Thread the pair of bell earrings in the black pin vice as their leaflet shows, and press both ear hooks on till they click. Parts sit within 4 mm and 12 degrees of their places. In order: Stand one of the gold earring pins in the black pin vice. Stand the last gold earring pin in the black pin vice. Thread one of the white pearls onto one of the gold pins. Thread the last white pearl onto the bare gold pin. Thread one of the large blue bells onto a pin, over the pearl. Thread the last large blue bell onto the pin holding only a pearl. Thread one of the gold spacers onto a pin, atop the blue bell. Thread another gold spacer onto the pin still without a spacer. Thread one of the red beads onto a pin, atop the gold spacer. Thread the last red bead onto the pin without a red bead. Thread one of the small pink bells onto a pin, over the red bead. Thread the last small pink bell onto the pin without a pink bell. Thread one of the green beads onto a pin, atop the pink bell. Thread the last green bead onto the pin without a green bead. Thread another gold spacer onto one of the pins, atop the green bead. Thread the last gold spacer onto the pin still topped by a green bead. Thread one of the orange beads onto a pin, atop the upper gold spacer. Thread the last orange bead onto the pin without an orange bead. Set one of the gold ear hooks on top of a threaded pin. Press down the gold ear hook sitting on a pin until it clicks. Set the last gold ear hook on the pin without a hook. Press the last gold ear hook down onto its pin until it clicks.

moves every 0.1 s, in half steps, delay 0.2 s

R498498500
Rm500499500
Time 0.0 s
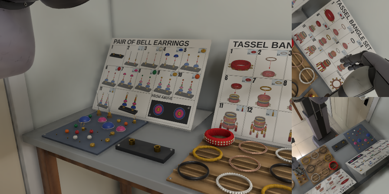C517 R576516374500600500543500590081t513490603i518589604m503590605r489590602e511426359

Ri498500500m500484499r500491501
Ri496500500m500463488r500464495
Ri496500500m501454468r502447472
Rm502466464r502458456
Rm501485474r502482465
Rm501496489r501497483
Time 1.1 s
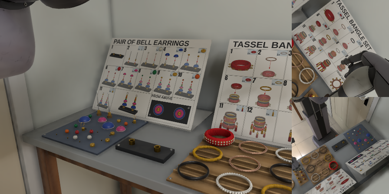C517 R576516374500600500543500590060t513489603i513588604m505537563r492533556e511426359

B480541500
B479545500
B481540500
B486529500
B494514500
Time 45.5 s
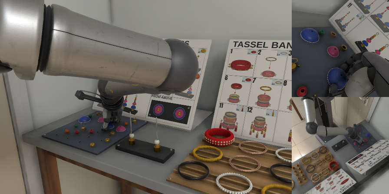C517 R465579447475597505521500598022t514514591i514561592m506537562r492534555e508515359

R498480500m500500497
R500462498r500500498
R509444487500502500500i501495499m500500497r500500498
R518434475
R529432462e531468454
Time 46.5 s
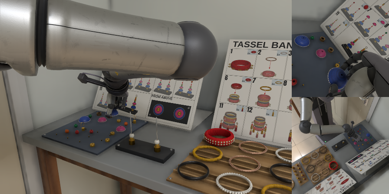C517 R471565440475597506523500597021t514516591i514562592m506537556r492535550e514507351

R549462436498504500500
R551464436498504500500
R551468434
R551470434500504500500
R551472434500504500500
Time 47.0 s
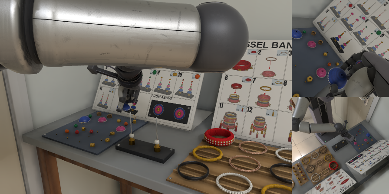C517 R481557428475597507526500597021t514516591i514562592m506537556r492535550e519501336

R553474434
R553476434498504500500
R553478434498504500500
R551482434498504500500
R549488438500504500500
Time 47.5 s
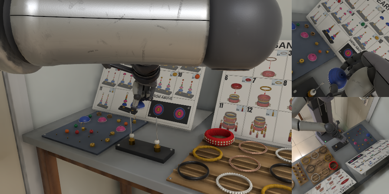C517 R492551415475597507528500596021t514516591i514562592m506537556r492535550e520498319

R540496449
R529504464
R516506479
hold
R502502496498502498500
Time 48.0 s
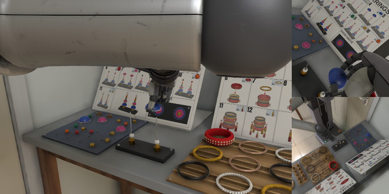C517 R501549404475597508530500595021t514516591i514562592m506537556r492535550e517496305

hold
hold
R498498502500500500500
hold
hold
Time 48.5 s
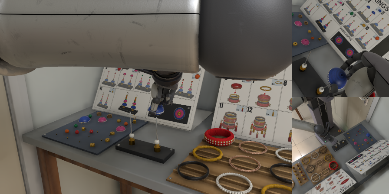C517 R503550402476597507531501595021t514516591i514562592m506537556r492535550e517496303

R498516500
R498532500
R498540500
R498538500
R498536500
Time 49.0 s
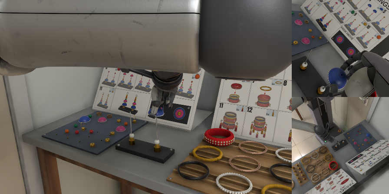C517 R503553402476597507531501595021t514516591i514562592m506537556r492535550e517496304

R498538500
R498552500
R500568500
R498574500
R498568500
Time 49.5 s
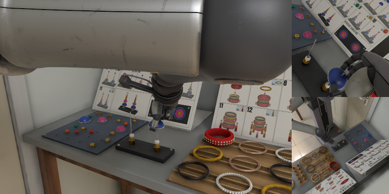C517 R503562403476597507531501595021t514516591i514562592m506537556r492535550e518497306

R498546500
R498524500
hold
hold
R498500500
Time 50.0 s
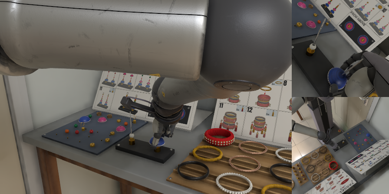C517 R503572403476597507531501595021t514516591i514562592m506537556r492535550e518500309

hold
Rt500501500i501496499
Ri500499500
Rt500499500i500501500
Rt500498500i500503500
Rt498496500i499504500
Rt498495500i499504500
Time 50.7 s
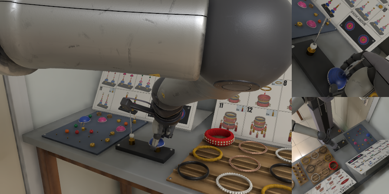C517 R503572402476597507531500595021t514516591i514562592m506537556r492535550e518500309

R498494500i499505500m500500503r500499503
R498474500t501498500m500500505r500499504
R498448500t501499500i500502499r500499504
R498420500m500500503r500500503
R496406504m500500502
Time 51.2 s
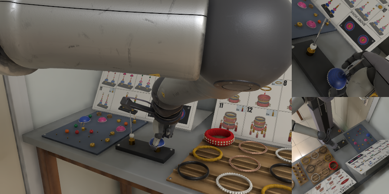C517 R503572402476597507531500595030t512510591i513568592m506537557r492534551e518499309

R481420517500506500500
R463446537500514500500e506502526
R438478561500524500500e513514569
R420500580500532500500e516526605
R407514591500536500500
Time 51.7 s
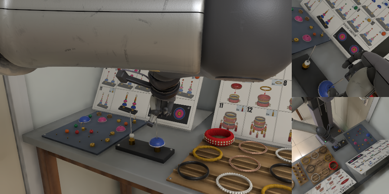C517 R502558404476597508532500595031t513509591i513569591m506537562r492534555e518497307

R401520598502538500500
R401522598502540500500
R401524598502540500500
R401524598502540500500e454542660
R399526598502540500500e438546655
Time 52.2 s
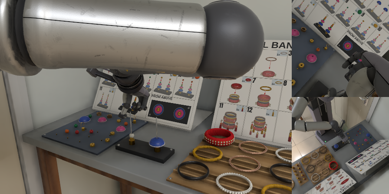C517 R484559421478597513554501584031t513509591i513569591m506537562r492534555e520503332

R399528596502540500500e421548648
R399528596502540498500e406546639
R399530594502540498500
R399530594502538498500
R401530592502538500500
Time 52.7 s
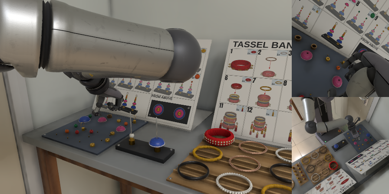C517 R465565441482597518575501566031t513509591i513569591m506537562r492534555e507511362

R408530585502534500500
R423526570502530500500
R442522553500522500500
R464514531
hold
